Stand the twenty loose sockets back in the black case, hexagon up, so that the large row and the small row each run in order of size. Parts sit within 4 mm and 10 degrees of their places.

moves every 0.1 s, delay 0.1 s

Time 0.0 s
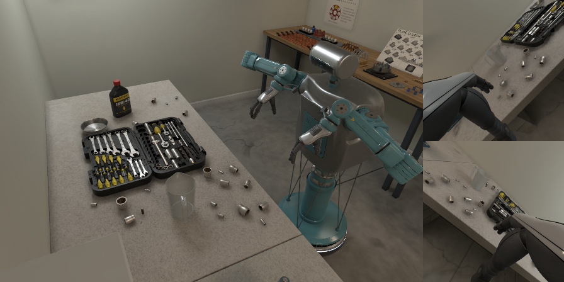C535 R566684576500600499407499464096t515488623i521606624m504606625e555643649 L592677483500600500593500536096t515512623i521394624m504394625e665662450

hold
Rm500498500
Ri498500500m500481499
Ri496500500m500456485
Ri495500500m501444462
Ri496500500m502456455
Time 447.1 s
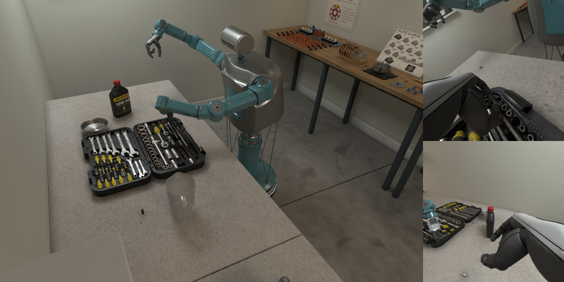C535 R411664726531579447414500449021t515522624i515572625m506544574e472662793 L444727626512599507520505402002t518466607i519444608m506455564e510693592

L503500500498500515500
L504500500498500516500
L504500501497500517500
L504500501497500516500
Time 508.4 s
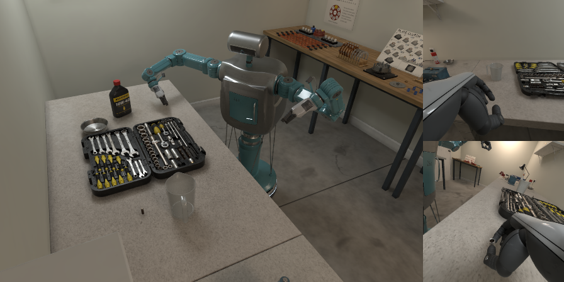C535 R429728681545589509526496404001t517534606i518557608m506543568e446676749 L580664531452579538563500577006t518468607i518439608m506456574e648676574

R486504501505504485500
R488505502504504487500t499501500i501496498
R491506502503503490500
R493507501502502493500
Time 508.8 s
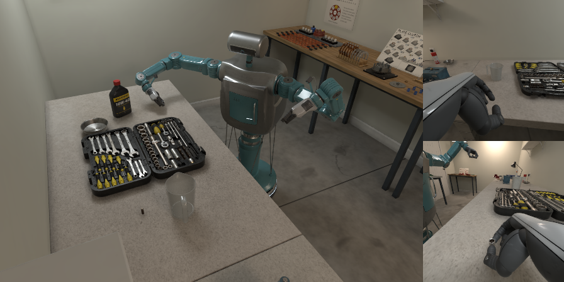C535 R425729682562577511520498402001t517534607i519557608m506543568e441678742 L580664531452579538563500577006t518468607i518439608m506456574e648676574

R495509500501501495500t500501499
R496509500501501496500
R497509501501501497500
R498508501501500498500
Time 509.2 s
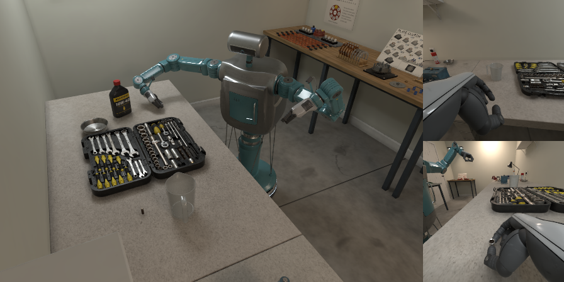C535 R423733682568573511518498402001t517534607i519557608m506543568e439680738 L580664531452579539563500577006t518468607i518439608m506456574e648676574

R499506500
R499505500500500499500
R499503500
hold
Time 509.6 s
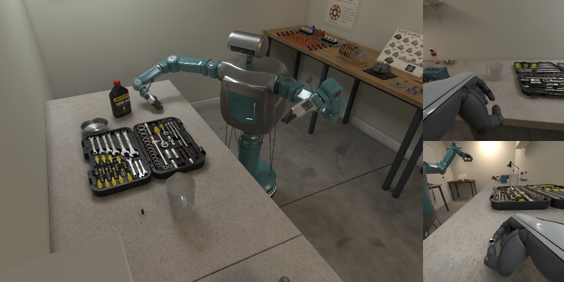C535 R423735682569572512518498402001t517534607i519557608m506543568e438681736 L580664531452579539563500577006t518468607i518439608m506456574e648676574

hold
Ri500498498
Rt500501500i500499500
R500500500t500499500i500501500
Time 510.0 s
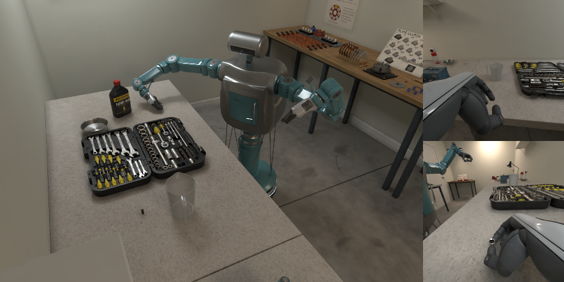C535 R423735682569572512518498402001t517534607i518557608m506543568e438681736 L580664531452579539563500577006t518468607i518439608m506456574e648676574

Rt500498500i500501500
Rt500497500i500502500
Rt500497500i500502500
Rt500495500i499507500m500500501
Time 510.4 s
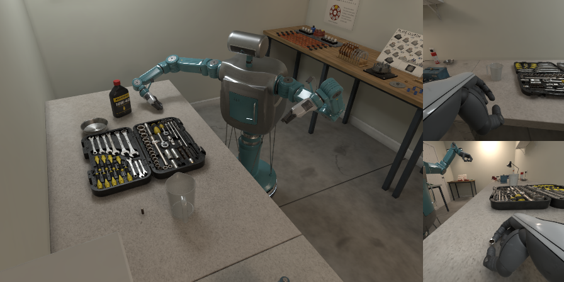C535 R423735682569572512518498402005t517531607i518559609m506543568e438681736 L580664531452579539563500577006t518468607i518439608m506456574e648676574

Rt500494500i499509499m500500504
Rt500497500i499507499m500500505
hold
Rm500500503
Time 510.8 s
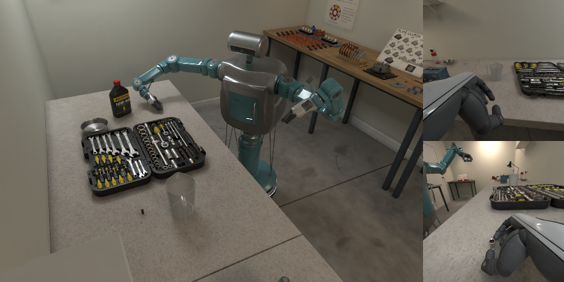C535 R423735682569572512518498402014t517526607i517567608m506543573e438681736 L580664531452579539563500577006t518468607i518439608m506456574e648676574

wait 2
R500500500500500503500
R500499500499500507500
R501498500498500511500
R501498500498500514500
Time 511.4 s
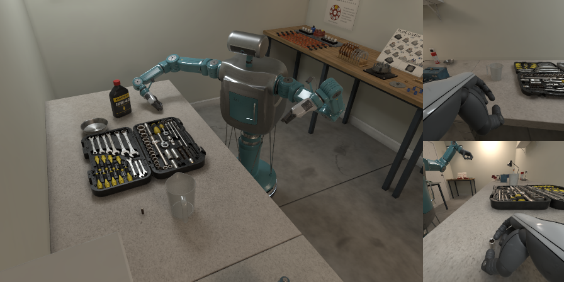C535 R422735682564576511519499402014t517526607i517567608m506543574e440679740 L580664531452579539563500577006t518468607i518439608m506456574e648676574

R501498500497501517500
R501498500497501518500
R501499501497500518500
R501499500497500518500
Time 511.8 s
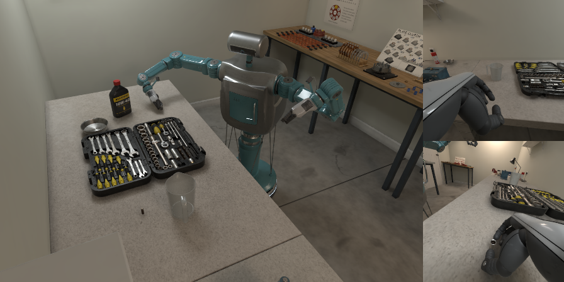C535 R422735682543590507518499402014t517526607i517567608m506543574e445676748 L580664531452579539563500577006t518468607i518439608m506456574e648676574

R501499500497500518500e516497520
R501498501497501518500
R501498501497501518500
R501498500497500518500
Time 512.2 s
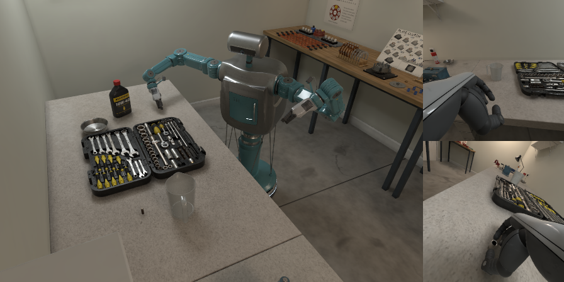C535 R421735682518598503518499402014t517526607i517567608m506543574e452675757 L580664531452579539563500577006t518468607i518439608m506456574e647676574

R501499500497500518500
R501499500498500517500e516499515
R502499501498500516500
R501499500497500516500
